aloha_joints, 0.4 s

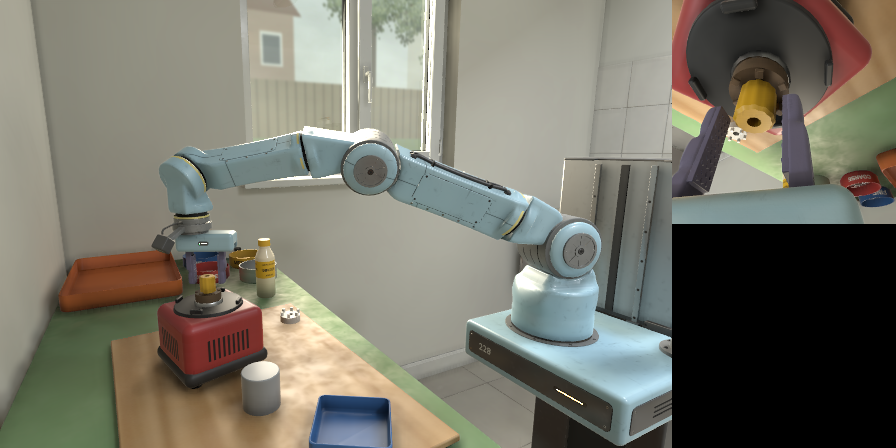R joints 17 62 -20 41 -11 95 56, 700 -279 1039, 0 0 -100, 90 -43 0, 44. Torso joints 580. Base. Camera 787 510 1277, -43 -88 -18, -90 44 -1
[0.303, 1.074, -0.351, 0.710, -0.189, 1.665, 0.979, 0.61, 0.580, 0.000, 0.000, 0.000]

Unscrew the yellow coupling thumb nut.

[0.252, 1.058, -0.528, 0.798, -0.023, 1.635, 1.739, 0.60, 0.580, 0.000, 0.000, 0.000]
